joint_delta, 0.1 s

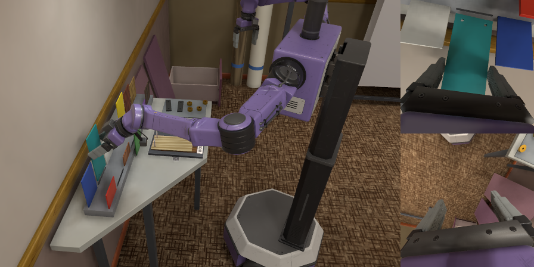R joints 156 73 35 129 75 105 -128, 383 -291 257, 0 0 -100, 62 79 0, 94. L joints 110 89 57 98 -119 -45 64, 575 575 175, 71 29 -65, -36 93 2, 88. Torso joints 775. Base. Camera -114 1199 935, 34 -70 -63, -89 -45 2

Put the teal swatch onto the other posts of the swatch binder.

R500501500500500500500500 L524536522590504404372492 B500500500
